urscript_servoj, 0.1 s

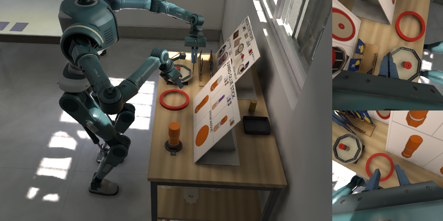R joints 65 60 -65 123 -110 73 23, 455 -181 160, 38 28 -88, 61 -79 1, 43. L joints 74 30 -75 78 -83 74 -48, 540 68 124, -1 -48 -87, -100 2 0, 2. Torso joints 388. Base. Camera 443 -1404 1087, -2 74 -67, 100 4 2
servoj([1.1401, 1.0413, -1.1403, 2.1458, -1.9203, 1.2730, 0.3992]) # right
rq_move(156) # right
servoj([1.2942, 0.5278, -1.3120, 1.3602, -1.4570, 1.2837, -0.8349]) # left
rq_move(250) # left
set_torso([0.388])
set_base([0.000, 0.000, 0.0000])

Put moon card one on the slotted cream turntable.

servoj([1.2927, 0.5306, -1.3110, 1.3656, -1.4545, 1.2864, -0.8331]) # left
rq_move(255) # left
set_base([0.000, 0.000, 0.0001])
